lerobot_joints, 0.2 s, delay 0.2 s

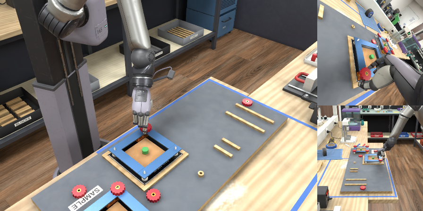R joints 143 -3 -12 124 99 24 -36, 418 -302 59, 0 0 -100, 27 -96 0, 26, tips 13 11 105, 13 64 106, 6 37 62, -8 34 55. Torso joints 778. Camera 690 -921 660, -28 74 -61, 94 35 0
{"j1.pos": 143.1, "j2.pos": -3.1, "j3.pos": -12.1, "j4.pos": 124.4, "j5.pos": 99.4, "j6.pos": 24.5, "j7.pos": -36.0, "grip.pos": 33, "thumb_x.pos": 12.8, "thumb_y.pos": 11.3, "thumb_z.pos": 104.7, "index_x.pos": 12.5, "index_y.pos": 63.5, "index_z.pos": 105.6, "middle_x.pos": 5.6, "middle_y.pos": 36.9, "middle_z.pos": 62.3, "ring_x.pos": -8.2, "ring_y.pos": 34.0, "ring_z.pos": 55.2, "t1.pos": 777.9}

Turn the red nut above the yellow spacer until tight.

{"j1.pos": 141.5, "j2.pos": 1.7, "j3.pos": -7.8, "j4.pos": 118.5, "j5.pos": 114.7, "j6.pos": 37.0, "j7.pos": -39.5, "grip.pos": 24, "thumb_x.pos": 12.8, "thumb_y.pos": 18.1, "thumb_z.pos": 104.7, "index_x.pos": 12.5, "index_y.pos": 61.7, "index_z.pos": 104.7, "middle_x.pos": 5.6, "middle_y.pos": 36.9, "middle_z.pos": 61.6, "ring_x.pos": -8.2, "ring_y.pos": 33.9, "ring_z.pos": 55.1, "t1.pos": 777.9}
